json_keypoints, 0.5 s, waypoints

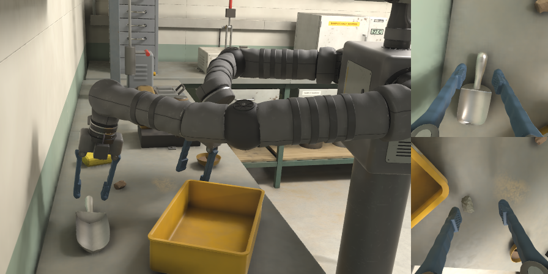R 508 -41 68, 21 -18 -96, 72 -64 28, 72. L 758 88 66, 21 -6 -97, -94 -29 -19, 50. Camera 494 1093 557, -2 -95 -32, -100 0 4
{"right": {"points": [483.2, -18.6, 182.8, 475.0, -11.2, 54.8, 540.9, -70.2, 80.2]}, "left": {"points": [731.9, 95.4, 182.7, 724.8, 78.0, 59.1, 790.5, 98.5, 72.3]}}

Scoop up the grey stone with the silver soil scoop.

{"right": {"points": [483.2, -18.5, 182.9, 475.0, -11.1, 54.8, 540.9, -70.1, 80.2]}, "left": {"points": [739.1, 101.9, 134.3, 739.2, 86.8, 12.2, 790.0, 102.3, 22.3]}}
